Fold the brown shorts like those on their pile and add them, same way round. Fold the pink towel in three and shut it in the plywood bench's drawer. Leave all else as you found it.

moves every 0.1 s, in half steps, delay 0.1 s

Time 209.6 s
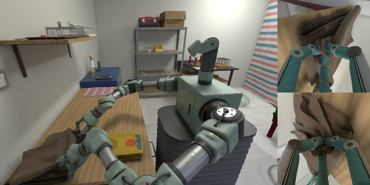C523 R412630412432568474573560467003t500490644i506505643m489503643e489586488 L418630359426567509442443442006t500513644i505493643m489496643e508593301

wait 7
R504498502 L503498499
Rt500518489m524489483 L504498497501500498500
R504498502501500498500t500517490i480487485m523490484 L505498496
Rt500516491i481487486m522491486 L503498495499500497500t500481489i482515485m523511485
R504496502t500511494i487491491m517494490 L503498495499500497500t500485492i486513489m519509489
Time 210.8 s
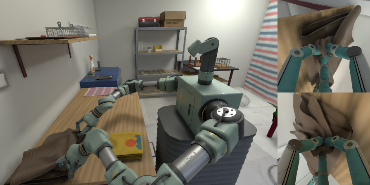C523 R413630412432569474573560467003t500490644i506505643m489503644e488585488 L418630359427567509441444442006t500513644i505492643m489496643e509593301

R505496503t500500499i499498499m505501498 L503496495t500486493i488512490m517508490
R504496505499502497500t500492502i509503503m496506502 L505496496t500490495i493509494m512505493
R504496505t500490503i511505504m494507503 L505496496t500500499i504502500m501498499
Rt500489502i512506503m492508502 L506496497501500498500t500507501i512497503m493494503
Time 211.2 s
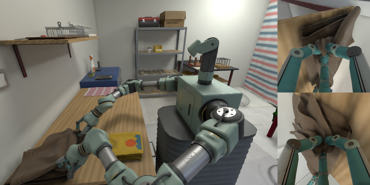C523 R413630412433569475573559467016t500483646i513508646m486507646e489585488 L418630358427568509441444442008t500514645i507492643m489496643e509592301

R504494502501500498500t500494501i507504502m493506502 Lt500507501i512497503m492493503
R504494502t500496500i504503500m495503501 L505494498t500509501i513496502m489492503
R504494505t500497500i503502500m497501500 Li511496502m491493502
R504494505t500496500i503502500m497501500 L503492499t500505501i511496501m490493502
